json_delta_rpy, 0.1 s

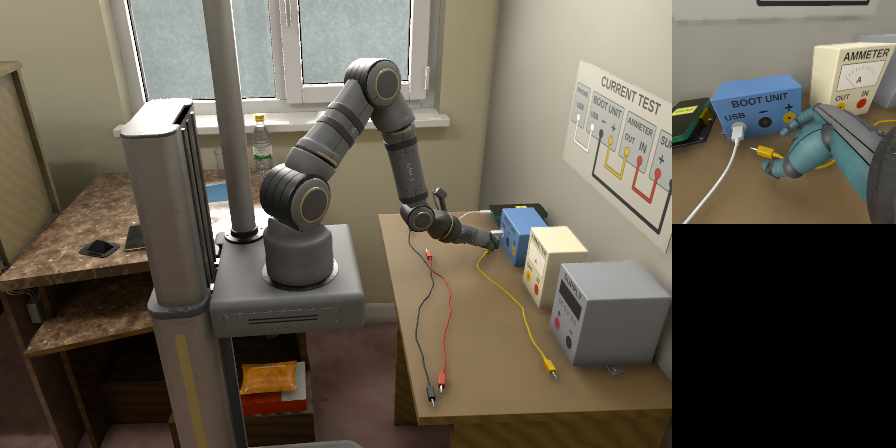R 496 191 36, 47 58 -67, 79 -62 2, 27, tips 13 12 104, 13 67 105, 6 37 63. Base. Camera 78 -905 693, 5 88 -47, 100 -7 -3

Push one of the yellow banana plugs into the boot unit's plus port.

{"arm": {"position": {"x": 4.8, "y": 3.6, "z": -5.6}, "grip": 0.22, "index": {"index_x": 0.0, "index_y": -2.2, "index_z": 0.0}}}
